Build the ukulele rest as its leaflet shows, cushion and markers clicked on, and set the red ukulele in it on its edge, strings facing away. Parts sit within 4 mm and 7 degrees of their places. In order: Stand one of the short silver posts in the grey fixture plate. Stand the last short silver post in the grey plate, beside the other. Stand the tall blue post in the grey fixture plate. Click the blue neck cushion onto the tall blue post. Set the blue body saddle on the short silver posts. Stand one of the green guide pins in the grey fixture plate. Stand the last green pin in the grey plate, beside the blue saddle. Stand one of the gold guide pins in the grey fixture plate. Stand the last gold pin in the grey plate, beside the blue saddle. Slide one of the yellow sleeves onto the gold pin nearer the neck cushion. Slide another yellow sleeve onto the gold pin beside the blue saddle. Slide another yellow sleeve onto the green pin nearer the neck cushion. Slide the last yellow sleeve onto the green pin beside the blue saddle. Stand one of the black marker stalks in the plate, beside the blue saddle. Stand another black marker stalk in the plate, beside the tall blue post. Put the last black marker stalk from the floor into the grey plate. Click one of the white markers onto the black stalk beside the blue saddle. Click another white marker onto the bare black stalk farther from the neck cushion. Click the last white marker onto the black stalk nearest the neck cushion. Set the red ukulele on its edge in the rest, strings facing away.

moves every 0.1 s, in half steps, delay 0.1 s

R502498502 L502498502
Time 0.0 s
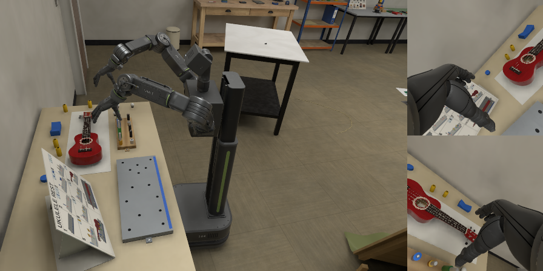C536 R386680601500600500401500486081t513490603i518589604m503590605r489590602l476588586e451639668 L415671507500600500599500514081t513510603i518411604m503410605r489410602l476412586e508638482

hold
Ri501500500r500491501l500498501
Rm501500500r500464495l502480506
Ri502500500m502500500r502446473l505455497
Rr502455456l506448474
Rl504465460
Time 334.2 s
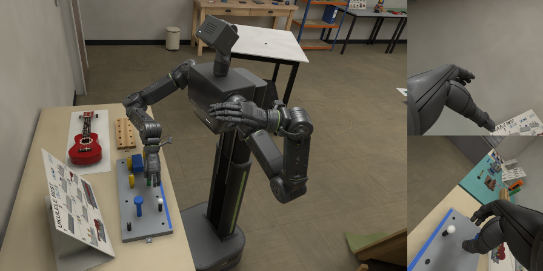C536 R470708461500600500517500402039t512513605i520565605m506565605r491534556l482533550e435676550 L522602417419553526559575531081t513510603i518411604m503410605r489410602l476412586e587669423

R416492605500542500500
R418496607502542500500
R419498610502544498500
R421498610502544500500
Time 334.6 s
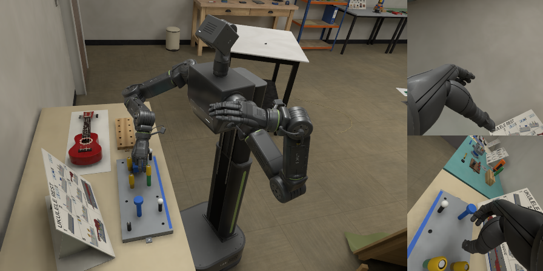C536 R455707479500600499492499400039t512513605i520565605m506565605r491534556l482533550e430675569 L522602417419553526559575531081t513510603i518411604m503410605r489410602l476412586e587669423

R422500614502544500500
R426502615502544500500
R428504618502544500500
R430504618502544500500e524464618
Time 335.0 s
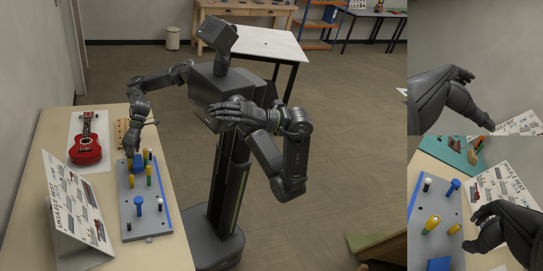C536 R441707498500600500466500406039t512513605i520565605m506565605r491534556l482533550e430673591 L522602417419553526559575531081t513510603i518411604m503410605r489410602l476412586e587669423

R434504619502546500500e529454615
R435504621500546500500
R439506622500546500500
R441508624502546500500
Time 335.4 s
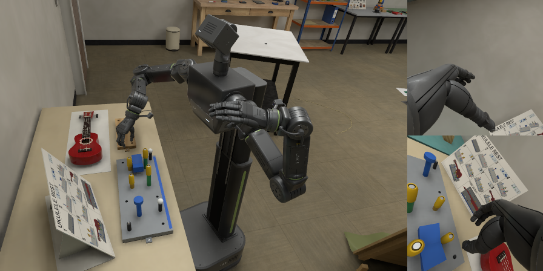C536 R429707519500600500441500419039t512513605i520565605m506565605r491534556l482533550e435666611 L522602417419553526559575531081t513510603i518411604m503410605r489410602l476412586e587669423

R445508623502546500500
R449508624502546500500
R450508626502546502500
R454508627502544500500
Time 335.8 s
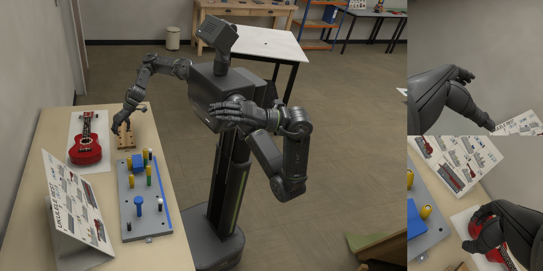C536 R419709541500600500421500439039t512513605i520565605m506565605r491534556l482533550e444655628 L522602417419553526559575531081t513510603i518411604m503410605r489410602l476412586e587669423

R458508628502544500500
R460510629500546500500
R464510629500546502500
R466512630502546500500
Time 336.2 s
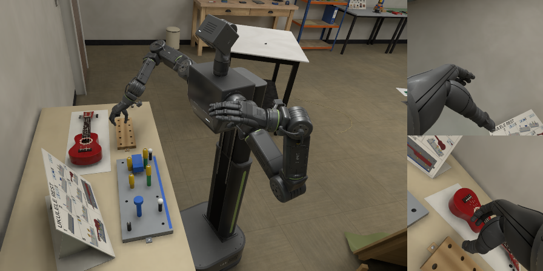C536 R411711563500600500407500463039t512513605i520565605m506565605r491534556l482533550e454641638 L522602417419553526559575531081t513510603i518411604m503410605r489410602l476412586e587669423

R470512631502546500500e544444522
R474514631502546500500e541454517
R478514632502546500500e541460517
R480514633502544500500
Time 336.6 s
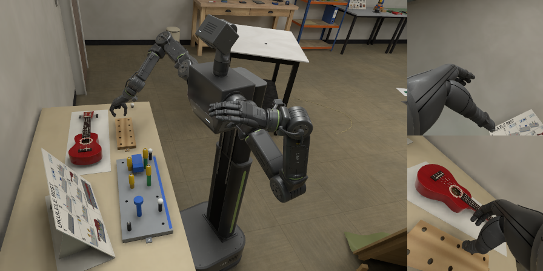C536 R406713586500600500401500490039t512513605i520565605m506565605r491534556l482533550e462630642 L522602417419553525559575531081t513510603i518411604m503410605r489410602l476412586e587669423

R482514633500544500500
R486518634500544500500
R490520635502546500500
R492520633502544500500
